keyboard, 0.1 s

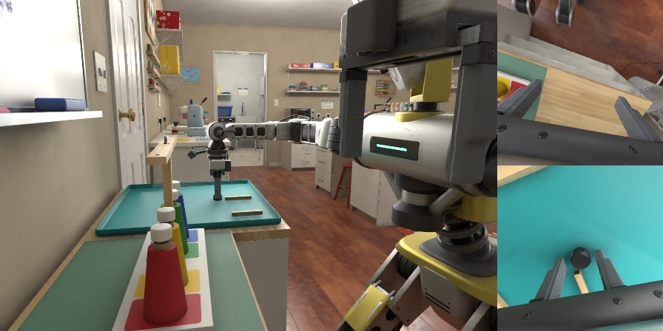R -103 280 1021, 0 100 0, -10 0 99, 44. L 122 36 257, 0 100 0, 31 0 -95, 110. Base. Camera 304, 0 18 98, 100 0 0

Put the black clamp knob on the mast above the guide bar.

R> f1
